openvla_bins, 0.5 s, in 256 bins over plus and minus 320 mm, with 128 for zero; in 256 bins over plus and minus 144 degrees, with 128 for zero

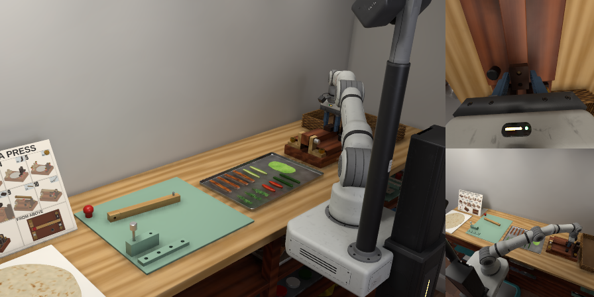R 482 -95 2223, -5 92 39, -68 -32 66, 45. Base. Camera 890, 4 -92 -40

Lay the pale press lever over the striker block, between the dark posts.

128 122 125 128 128 128 109 128 128 128
